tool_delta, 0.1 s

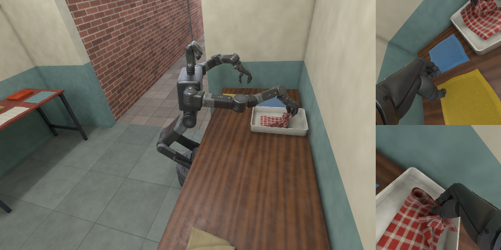R 635 892 1244, 1 100 1, 95 -1 -31, 0, tips 19 35 126, 22 51 126, 2 47 125, -12 44 119, -27 49 109. L 386 783 1638, -8 100 5, -98 -8 20, 43, tips 15 -18 124, 21 -76 126, 4 -76 126, -13 -76 122, -28 -78 109. Base. Camera 986, -8 58 81, 99 13 0

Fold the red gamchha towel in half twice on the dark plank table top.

R501481475508499500500t501541480i497479489m503491495r501499500l500500500 L500500500500500500499t500500500i500501500m500501500r500500500l500501500 B500500500
